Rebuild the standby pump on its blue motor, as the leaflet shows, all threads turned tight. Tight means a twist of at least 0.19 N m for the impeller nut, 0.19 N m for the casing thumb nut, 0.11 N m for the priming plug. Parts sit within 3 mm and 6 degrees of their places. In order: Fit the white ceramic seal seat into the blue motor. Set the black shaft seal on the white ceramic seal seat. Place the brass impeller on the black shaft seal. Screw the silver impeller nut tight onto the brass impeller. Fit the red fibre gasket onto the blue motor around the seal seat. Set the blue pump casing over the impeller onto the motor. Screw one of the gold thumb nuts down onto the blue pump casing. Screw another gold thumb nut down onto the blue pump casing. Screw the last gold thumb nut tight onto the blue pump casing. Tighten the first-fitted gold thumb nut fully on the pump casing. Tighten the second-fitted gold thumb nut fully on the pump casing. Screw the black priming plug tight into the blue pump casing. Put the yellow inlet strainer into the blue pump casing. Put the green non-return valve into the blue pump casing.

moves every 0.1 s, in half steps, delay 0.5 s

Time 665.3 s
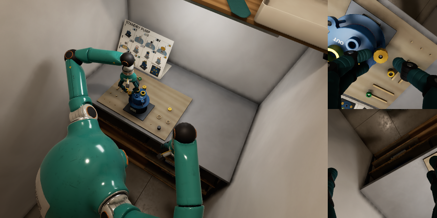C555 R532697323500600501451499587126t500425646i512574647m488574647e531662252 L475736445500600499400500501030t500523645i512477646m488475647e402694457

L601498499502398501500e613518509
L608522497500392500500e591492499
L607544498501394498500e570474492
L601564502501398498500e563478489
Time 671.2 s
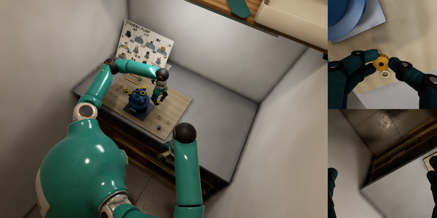C555 R532697323500600501451499587126t500425646i512574647m488574647e531662252 L518751440501600500570499571014t500516645i512487646m488484646e446705462

L444482486497394500500
L450500488497404500500
L469508493499440502500
hold
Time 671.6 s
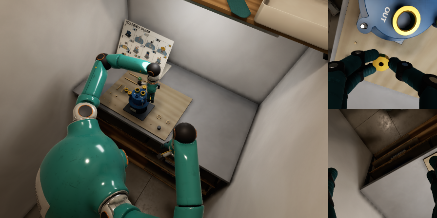C555 R532697323500600501451499587126t500425646i512574647m488574647e531662252 L506740436501600500497500600014t500516645i512487646m488484646e436698462

Lt500490497i500506498m500510497
Lt500492497i500505498m500509497
hold
L504502498
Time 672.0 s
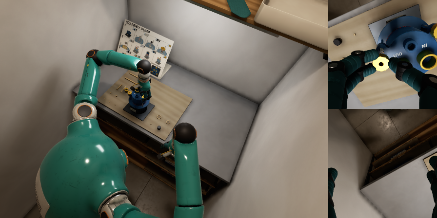C555 R532697323500600501451499587126t500425646i512574647m488574647e531662252 L495737434501600500432501573014t500516645i512487646m488484646e427695462

L508506496
L507512498
L503514500
L500516500
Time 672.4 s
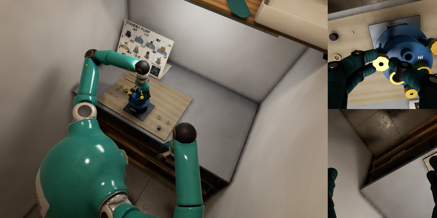C555 R532697323500600501451499587126t500425646i512574647m488574647e531662252 L495737434500600500429500570014t500517645i512487646m488484647e427695462

L500516500
L500512500500498500500
hold
L502504501500500500500t500489496i500506498m500509497
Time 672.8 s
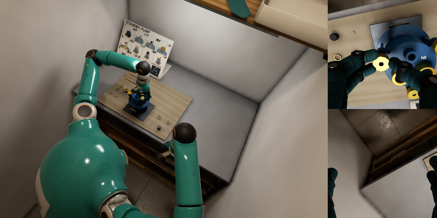C555 R532697323500600501451499587126t500425646i512574647m488574647e531662252 L496739433500600500429500571014t500517645i512487646m488484647e428696462

Lt500488496i500507498m500510497
L502504501500508500500t500487495
L503504503500550500500m500510496
L503504503500594500500e503502500
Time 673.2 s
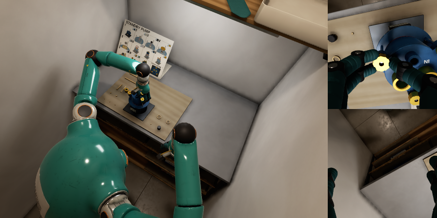C555 R532697323500600501451499587126t500425646i512574647m488574647e531662252 L495741433500600500429500570014t500517645i512487646m488485646e427696463

L505504504500616500500
L506504502500620500500
L506504502500622500500
L506504499501622498500
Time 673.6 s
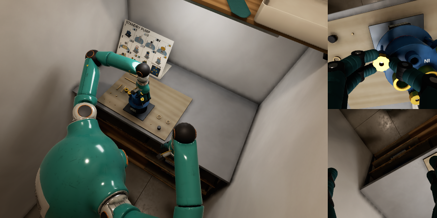C555 R532697323500600501451499587126t500425646i512574647m488574647e531662252 L495741433500600500440501580013t500517645i512487646m488485646e427697463

L506504499501622498500e502504501
L506504499500622500500
L505504497500622500500
L505504497500622500500t500489496i500509497
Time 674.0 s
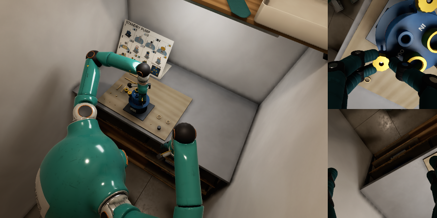C555 R532697323500600501451499587126t500425646i512574647m488574647e532662252 L496741433500600499510501599013t500517645i512487646m488485646e428697463

L504504495500622500500
L503504497500622500500e504506501
L503504497501622498500
L501504496501622498500
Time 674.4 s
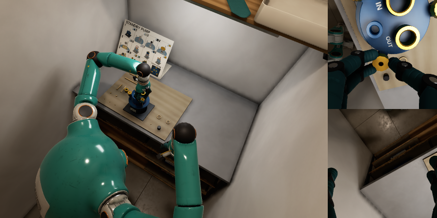C555 R532697323500600501451499587126t500425646i512574647m488574647e531662252 L496741433500600500590500545013t500516645i512486646m488485646e429699463

L501504496500622500500
L500504497499622502500e500510503
L500504497500622500500
L498504499500622500500
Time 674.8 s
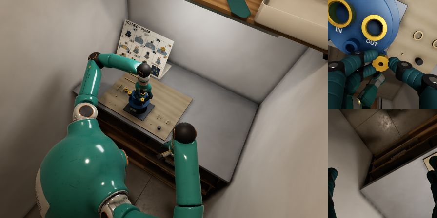C555 R532697323500600501451499587126t500425646i512574647m488574647e531662252 L496741433500600500591500459013t500516645i512486646m488485646e430701463

L498504499500624500500e502508501
L500504500500624500500
L499504502500622500500
L499504502499622502500e499502502
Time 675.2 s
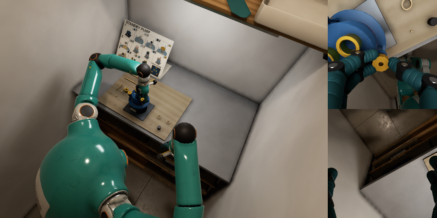C555 R532697323500600501451499587126t500425646i512574647m488574647e531662252 L496741433501600500526500403013t500516645i512486646m488485646e431703464

L499504502502622501500e497492500
L500504503502622501500
L500504503500622500500e499506502
L500504503500614500500
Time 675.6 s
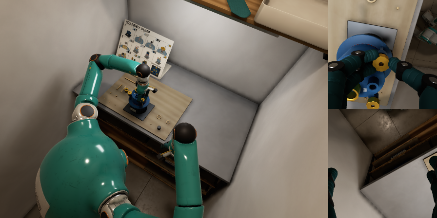C555 R532697323500600501451499587126t500425646i512574647m488574647e531662252 L496741433501600500440500420013t500516645i512487646m488485646e431705464

L500502503500574500500
hold
hold
L502504501
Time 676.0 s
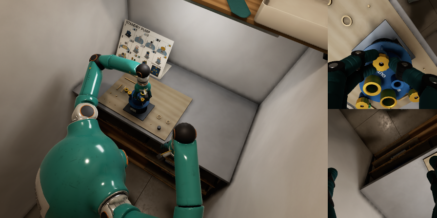C555 R532697323500600501451499587126t500425646i512574647m488574647e531662252 L495741433501600500400501495013t500517645i512487646m488485646e431705464

Lt500491497i500506498m500507498
Lt500497499i500502499m500502499
Lt500501500i500499500m500499500
Lt500502500i500498500m500498500
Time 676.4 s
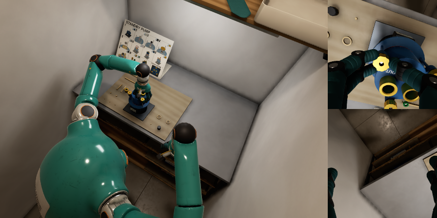C555 R532697323500600501451499587126t500425646i512574647m488574647e531662252 L495741433501600500404501527014t500517645i512487646m488485646e431705464

Lt500503500i500496500m500496500
Lt500503500i500496500m500496500
Lt500503500i500496500
Li500496500
L500500500500492500500
L500498500500452500500m500499501
L500496500500408500500i500498501
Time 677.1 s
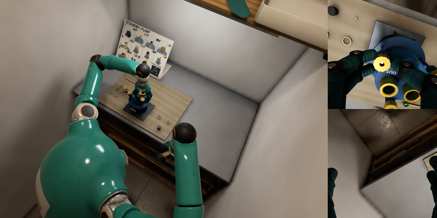C555 R532697323500600501451499587126t500425646i512574647m488574647e531662252 L496742433501600500404501527021t500521646i512483646m488482646e431706464

L501496498500384500500m500499501e498484499
L500498497500380500500i500499500m500499500
L500500497500380500500
L501502498498380499500
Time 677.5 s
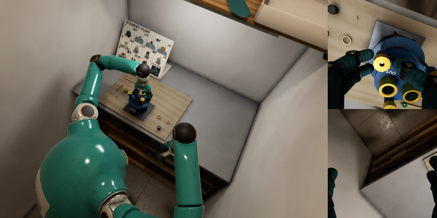C555 R532697323500600501451499587126t500425646i512574647m488574647e531662252 L496742433501600500401501513025t500523646i512480646m488480646e431705464

L503500500498380499500
L501500498500380500500e498486496
L500502500499380502500
L502500501500380500500
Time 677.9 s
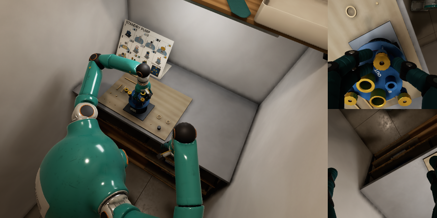C555 R532697323500600501451499587126t500425646i512574647m488574647e531661252 L495741433500600500426500433027t500523646i512479647m488479647e430703464

L503498503500378500500
L502502501500380500500
L500502503500380500500i500498501
L502500501500378500500e494486498
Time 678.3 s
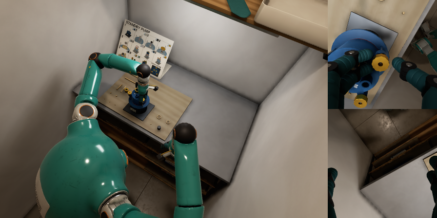C555 R532697323500600501451499587126t500425646i512574647m488574647e531662252 L496741432500600500494500400026t500523646i512479646m488479646e430701464

L502500501498380499500
L502500501500380500500
L499500502500380500500
L500500503500380500500
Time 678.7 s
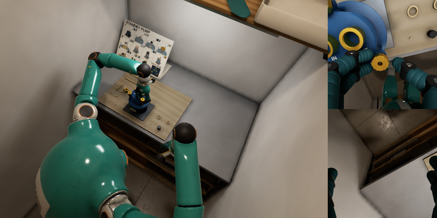C555 R532697323500600501451499587126t500425646i512574647m488574647e532662252 L496741433500600500581500441027t500523646i512479646m488479646e430700463

L499500502500380500500
L499500502500380500500
L497500500500380500500e493486497
L497500500500380500500
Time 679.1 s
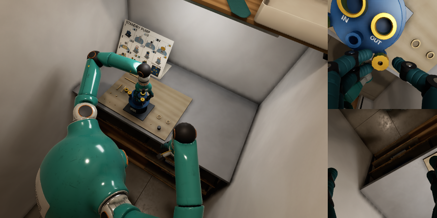C555 R532697323500600501451499587126t500425646i512574647m488574647e531662252 L497741433500600500599500515027t500523646i512478647m488479646e429698463

L497500500500380500500
L499500502498380499500
L499502502498380499500
L498502499499386502500t500496500i500505500m500504500
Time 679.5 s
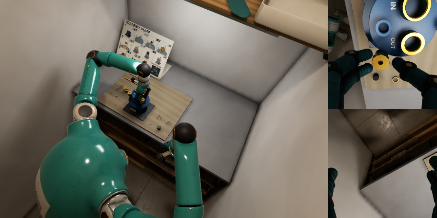C555 R532697323500600501451499587126t500425646i512574647m488574647e532662252 L496741433500600500541500591027t500523646i512478647m488479646e428696462

L498500499499428502500t500495500m500505500
L500500500500474500500t500495500i500505500
L500500500t500499500i500505500m500505500
Li500502500m500505500
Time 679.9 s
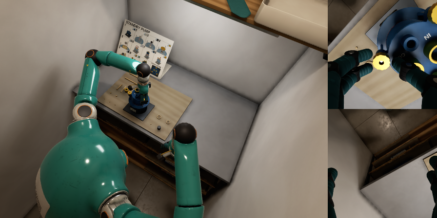C555 R532697323500600501451499587126t500425646i512574647m488574647e532662252 L496741434501600500455501589027t500522645i512478647m488479646e427695462

L500500500500500500500t500501500i500501500m500505500
Lt500495498i500503498m500501499
Lt500490497i500507498m500504498
L500500500500508500500t500488496i500508497m500505497
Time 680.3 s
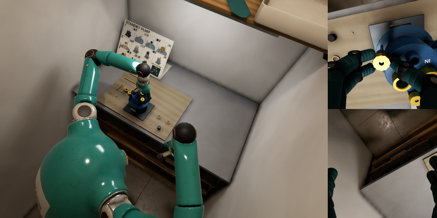C555 R532697323500600501451499587126t500425646i512574647m488574647e531662252 L496741433500600500429500570018t500519646i512483647m488484647e427695462

L500500500500550500500t500490497m500506498
L503500500500596500500e502502501
L503500500500618500500
L503500500500620500500i500509497m500506498
L503500500500620500500t500489496i500510497m500507498
L503500500501622498500t500488495i500511496m500508497e506502499
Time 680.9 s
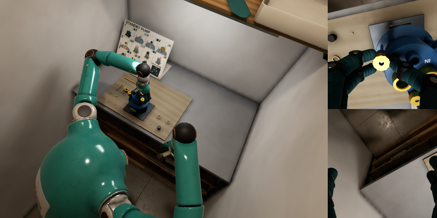C555 R532697323500600501451499587126t500425646i512574647m488574647e532662252 L496741433500600500434500575016t500517645i512484647m488485646e427695462

L503500500501622498500
L503500500500622500500
L503500500500622500500i500512496
L501500498500622500500e504506501
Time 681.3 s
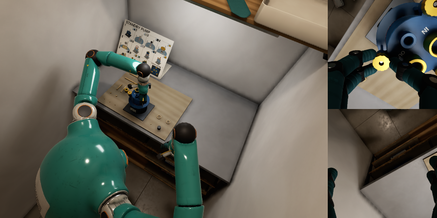C555 R532697323500600501451499587126t500425646i512574647m488574647e531662252 L496741433500600499512501599015t500517645i512484647m488486646e428697463

L501500498501622498500
L501500498501622498500
L501500498500620500500e504506501
L501500498500620500500
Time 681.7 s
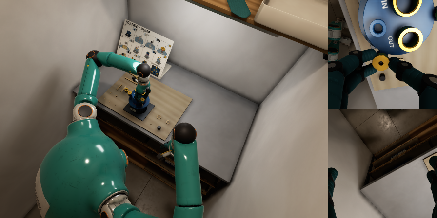C555 R532697323500600501451499587126t500425646i512574647m488574647e531662252 L496742433500600499585500552014t500516645i512483647m488485646e429698463

L501500498500622500500
L501500498500622500500e502504501
L500500500500622500500
L500500500501622498500
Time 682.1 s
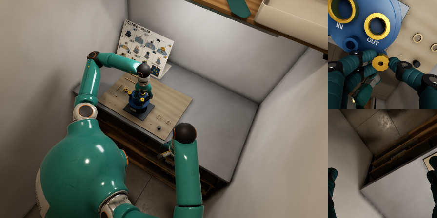C555 R532697323500600501451499587126t500425646i512574647m488574647e531662252 L496742433500600500594500466014t500516645i512484647m488485646e429699463

L500500500500622500500
L500500500500620500500
L500500500500620500500e500504500
L500500500500622500500
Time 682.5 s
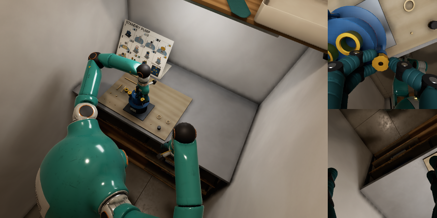C555 R532697323500600501451499587126t500425646i512574647m488574647e531662252 L496742432500600500533500405014t500516645i512484647m488485646e430701463

L502498501500622500500
L502500501499622502500
L502500501500622500500e504508501
L502498501500614500500
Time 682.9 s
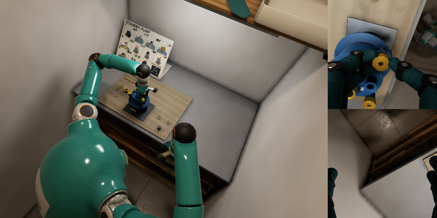C555 R532697323500600501451499587126t500425646i512574647m488574647e531662252 L496742433500600500446500416014t500516645i512485647m488486646e430703464

L502498501500572500500
L500500500500526500500
hold
hold
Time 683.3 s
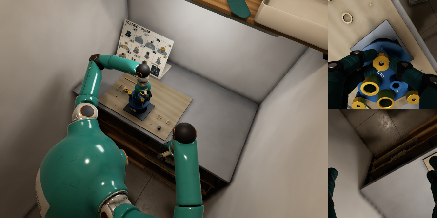C555 R532697323500600501451499587126t500425646i512574647m488574647e531662252 L495742433500600500401500489014t500517645i512485647m488486646e430705464

Lt500494498i500505498m500504498
Lt500501500i500501500m500501500
Lt500502500i500499500m500498500
Lt500503500i500497500m500497500
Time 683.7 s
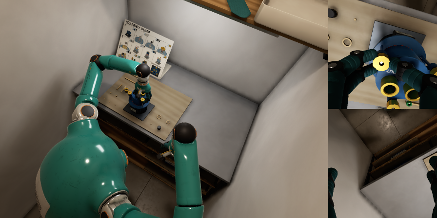C555 R532697323500600501451499587126t500425646i512574647m488574647e531662252 L495742433501600500405501532014t500517645i512485647m488486646e431706464

L500500500t500503500i500496500m500496500
Lt500503500i500496500
Lt500501500i500496500m500497500
Lt500501500m500497500
L500498500500476500500
L500498500500432500500
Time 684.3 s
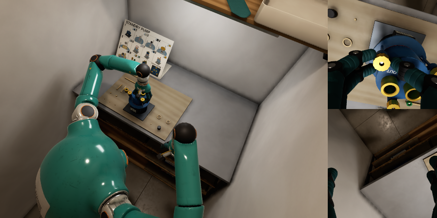C555 R532697323500600501451499587126t500425646i512574647m488574647e532662252 L495742433501600500405501532021t500520645i512482647m488483646e431706464

L500498497500400500500
L500498497500390500500e498488499
L501498498500386500500
L501500498498386499500
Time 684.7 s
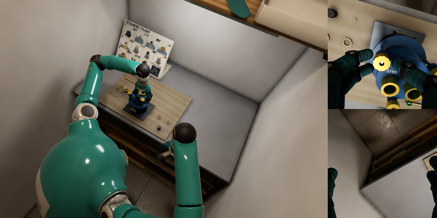C555 R532697323500600501451499587126t500425646i512574647m488574647e531662252 L496742433501600500403501526026t500522645i512479647m488480646e431705464

L501502498498388499500e495490496
L501500498500388500500
L501498498500386500500
L502500501500386500500m500498501
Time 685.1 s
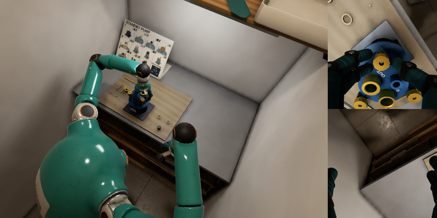C555 R532697323500600501451499587126t500425646i512574647m488574647e531661252 L496741433500600500413500450026t500522645i512478647m488479646e431703464

L502502501498388499500e497490497
L502500501498388499500
L502500501500386500500
L502502501500388500500
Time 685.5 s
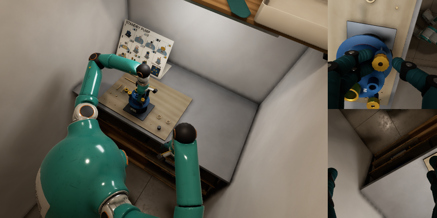C555 R532697323500600501451499587126t500425646i512574647m488574647e532662252 L496741432500600500479500402026t500522645i512478647m488480646e430702464

L502500501500388500500e497488497
L500500503500388500500
L500498503500388500500
L500500503498386499500
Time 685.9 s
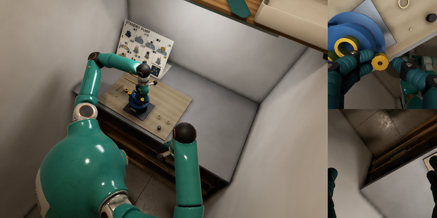C555 R532697323500600501451499587126t500425646i512574647m488574647e531662252 L496741432501600500558500419026t500522645i512480646m488478647e430700463

L499500502498386499500
L499500502499388502500
L500500500499388502500e498492499
L500500500500388500500
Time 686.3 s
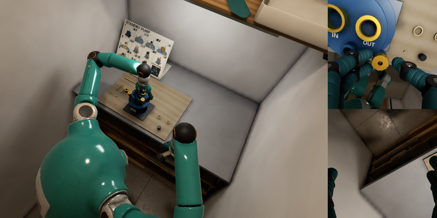C555 R532697323500600501451499587126t500425646i512574647m488574647e532662252 L497741433500600500599500488027t500522645i512479647m488478647e429698463

L499500502500388500500
L497502500500386500500
L497500500500388500500e491490498
L497500500500388500500
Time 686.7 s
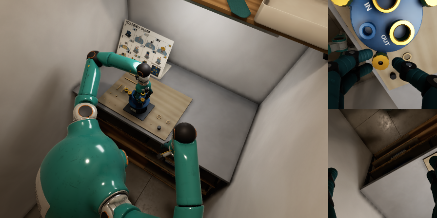C555 R532697323500600501451499587126t500425646i512574647m488574647e531662252 L496741433500600499576500565027t500522645i512479647m488478647e429697463

L497500500499386502500
L500502500498386499500
L500502500500412500500t500495500i500505500m500505500
L498502499500456500500
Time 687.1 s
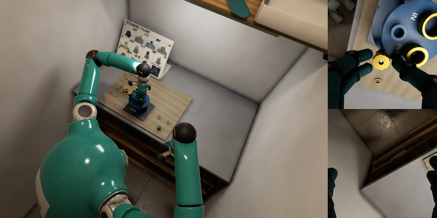C555 R532697323500600501451499587126t500425646i512574647m488574647e531662252 L496741433501600500503500600026t500521645i512479647m488478647e428696462

Li500505500m500505500
L500500500t500501500i500505500m500506500
Lt500501500i500505500m500506500
Lt500499500i500501500m500501500
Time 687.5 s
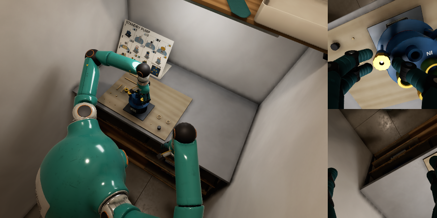C555 R532697323500600501451499587126t500425646i512574647m488574647e531662252 L496742433500600500432500574025t500521645i512479647m488479647e427695462

Lt500492498i500503498m500503498
Lt500487496i500506497m500506497
Lt500485494i500509496m500510496
hold
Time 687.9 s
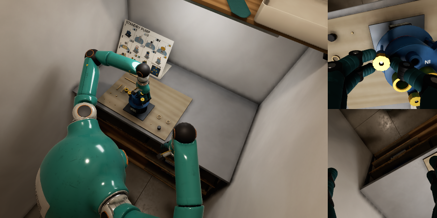C555 R532697323500600501451499587126t500425646i512574647m488574647e531662252 L496742433501600500429501570019t500520646i512484647m488484647e427695462

L500500500500526500500i500510497m500511496
L502500501500574500500
L503500500500608500500e503500500
L503500500500620500500
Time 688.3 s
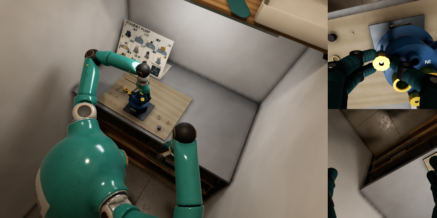C555 R532697323500600501451499587126t500425646i512574647m488574647e531662252 L496742433501600500429501570016t500518646i512485646m488484647e427695462

L503498500500622500500
L503500500501620498500
L503500500501620498500
L503500500500622500500e507504501
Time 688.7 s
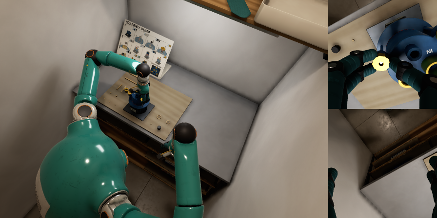C555 R532697323500600501451499587126t500425646i512574647m488574647e532662252 L496742433500600499468501595015t500517645i512485646m488485647e427695462

L504500498500622500500
L504500498501622498500
L501500498501622498500
L501500498501622498500e506504499
